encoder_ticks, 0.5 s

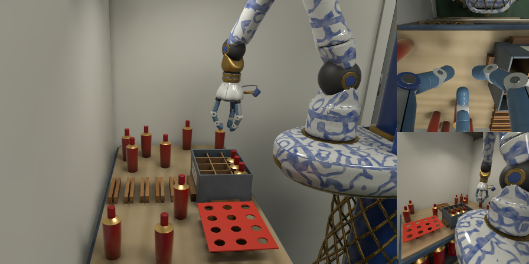R joints -2 20 -42 134 26 33 -119, 323 -184 162, 1 1 -100, 50 86 1, 28, tips 0 -22 146, 19 11 146, -19 11 146. Torso joints 578. Base. Camera 583 880 485, -14 -94 -31, -99 14 4
2025,2273,1574,3574,2340,2428,689,28,0,-22,146,19,11,146,-19,11,146,578,0,0,2048

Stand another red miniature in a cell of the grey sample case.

2240,2390,1599,3396,2379,2519,515,28,0,-21,146,18,11,146,-19,11,147,578,0,0,2048
